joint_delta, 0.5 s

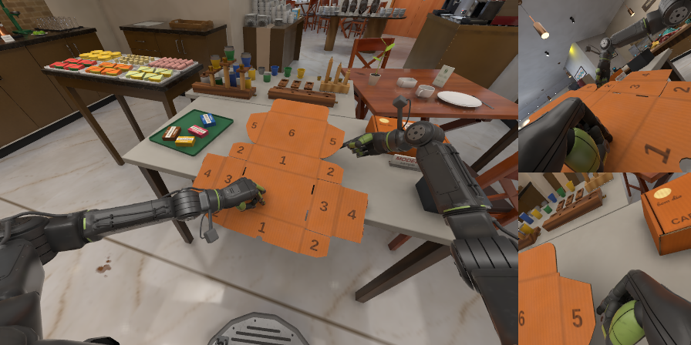R joints 54 35 -28 67 71 -67 60, 661 -226 877, 9 86 -50, 84 -33 -43, 0, tips 21 44 81, 17 48 125, 6 43 74, -10 40 66, -23 39 59. L joints 52 53 -79 114 35 -7 27, 453 36 798, 32 -52 -79, -42 67 -61, 0, tips 21 -44 80, 17 -48 125, 6 -44 74, -10 -41 66, -22 -38 60. Torso joints 312. Base. Head 6 45. Camera 103 8 1283, 70 7 -71, 10 -99 0

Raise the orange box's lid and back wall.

R516460521445537476580500t500501499i500499500m500500500r500500499l500500500 L557483458466529513503500t500501500i500501499m500500500r500500500l501499500 B500500500 E500500
